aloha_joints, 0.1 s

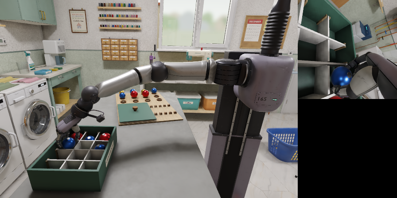R joints 85 93 74 46 -82 -37 -9, 312 -753 945, -13 -16 -98, 77 -64 0, 28, tips 13 11 104, 13 67 106, 5 36 57, -8 35 51. Torso joints 824. Base. Camera 793 -377 1315, -93 -13 -34, -15 99 2
[1.488, 1.618, 1.297, 0.811, -1.440, -0.650, -0.149, 0.35, 0.013, 0.011, 0.104, 0.013, 0.067, 0.106, 0.005, 0.036, 0.057, -0.008, 0.035, 0.051, 0.824, 0.000, 0.000, 0.000]

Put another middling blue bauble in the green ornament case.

[1.468, 1.602, 1.260, 0.793, -1.386, -0.613, -0.161, 0.31, 0.013, 0.012, 0.104, 0.013, 0.066, 0.106, 0.005, 0.036, 0.057, -0.008, 0.035, 0.051, 0.824, 0.000, 0.000, 0.000]
